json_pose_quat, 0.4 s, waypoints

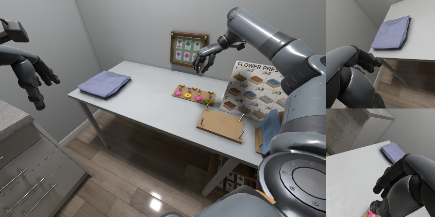R 615 -440 252, 5 11 -99, 45 89 13, 13, tips 17 32 124, 25 61 125, 6 62 124, -13 40 67. L 498 159 355, 0 0 -100, -100 0 0, 96, tips 17 13 122, 29 -106 123, 6 -107 125, -18 -107 121. Base. Head -22 43. Camera 127 -33 549, 67 -27 -69, -37 -93 0
{"right": {"position": [0.615, -0.440, 0.252], "rotation": [0.013, 0.231, 0.971, 0.062], "gripper": 0.013, "thumb": [0.017, 0.032, 0.124], "index": [0.025, 0.061, 0.125], "middle": [0.006, 0.062, 0.124], "ring": [-0.013, 0.040, 0.067]}, "left": {"position": [0.498, 0.159, 0.355], "rotation": [0.000, -0.707, 0.707, 0.001], "gripper": 0.096, "thumb": [0.017, 0.013, 0.122], "index": [0.029, -0.106, 0.123], "middle": [0.006, -0.107, 0.125], "ring": [-0.018, -0.107, 0.121]}, "base": [0.000, 0.000, 0.000], "head": [-0.382, 0.757]}

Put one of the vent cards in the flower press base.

{"right": {"position": [0.615, -0.438, 0.253], "rotation": [0.014, 0.231, 0.971, 0.061], "index": [0.025, 0.062, 0.125], "middle": [0.006, 0.061, 0.125]}, "left": {"position": [0.498, 0.160, 0.355], "rotation": [0.000, -0.707, 0.707, 0.000]}, "base": [-0.078, 0.009, -0.238]}
